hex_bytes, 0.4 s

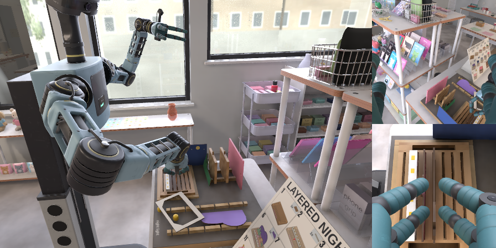R -52 529 793, -6 79 61, 99 -1 10, 10, tips 19 -13 131, 19 13 131, -19 13 131, -19 -13 131. L -52 53 1158, 74 19 -64, -64 -10 -76, 112, tips 19 66 131, 19 -66 131, -19 -66 131, -19 66 131. Base. Camera 637, -1 39 92, 100 2 0

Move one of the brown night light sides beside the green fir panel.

9D098A6587FC7DF800D0E8007C780080084F7FF80084F8018007B1803801805801800800800000800800800800800800800800800800800800800800800
